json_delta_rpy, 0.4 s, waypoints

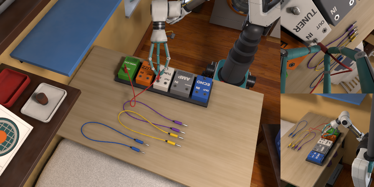R 530 -402 906, 62 25 -75, 69 28 67, 15, tips 0 -24 200, 9 3 202, -7 3 201. Base. Camera 1217 -200 1842, -49 -22 -84, -37 93 -2

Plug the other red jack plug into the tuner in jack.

{"arm": {"position": {"x": -6.0, "y": -5.3, "z": -21.7}, "rotation": {"roll": 0.1, "pitch": -0.2, "yaw": -0.2}, "grip": 0.01, "index": {"index_x": -8.6, "index_y": -1.7, "index_z": -2.6}, "middle": {"middle_x": 8.6, "middle_y": -0.2, "middle_z": -2.3}}, "base": {"forward": 0.1, "left": 0.0, "turn_left": 0.0}}
